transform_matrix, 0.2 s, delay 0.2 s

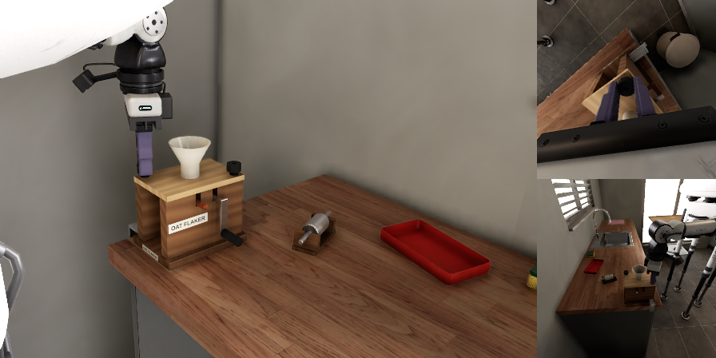R 786 161 959, -1 0 -100, 82 58 -1, 22. Base. Camera 102 -248 1261, 89 26 -38, 30 -95 5
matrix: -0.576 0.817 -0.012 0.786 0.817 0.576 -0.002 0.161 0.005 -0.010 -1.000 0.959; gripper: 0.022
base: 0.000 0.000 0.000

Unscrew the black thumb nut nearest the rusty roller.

matrix: -0.592 0.806 -0.003 0.786 0.806 0.592 -0.001 0.161 0.001 -0.003 -1.000 0.959; gripper: 0.034
